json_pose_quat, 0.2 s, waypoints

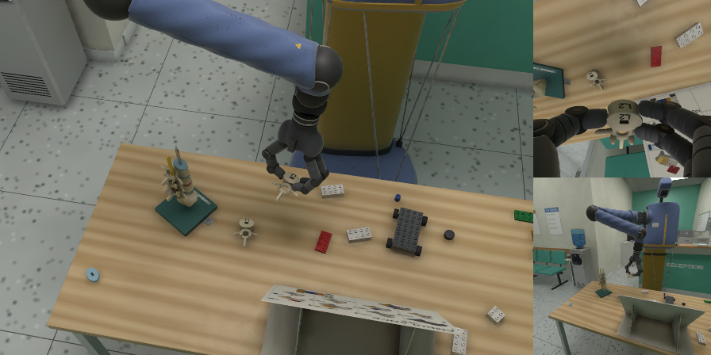R 595 -255 247, 28 -16 -95, 48 88 0, 33, tips 0 -28 158, 15 28 160, -15 26 159. Base. Camera 1377 -249 1415, -56 -5 -83, -6 100 -1
{"arm": {"position": [0.595, -0.255, 0.247], "rotation": [0.160, 0.245, 0.955, -0.042], "gripper": 0.033, "thumb": [0.000, -0.028, 0.158], "index": [0.015, 0.028, 0.160], "middle": [-0.015, 0.026, 0.159]}, "base": [0.000, 0.000, 0.000]}

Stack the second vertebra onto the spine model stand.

{"arm": {"position": [0.586, -0.315, 0.268], "rotation": [0.159, 0.259, 0.952, -0.046], "gripper": 0.019, "thumb": [0.000, -0.023, 0.155], "index": [0.015, 0.021, 0.157], "middle": [-0.015, 0.021, 0.158]}}
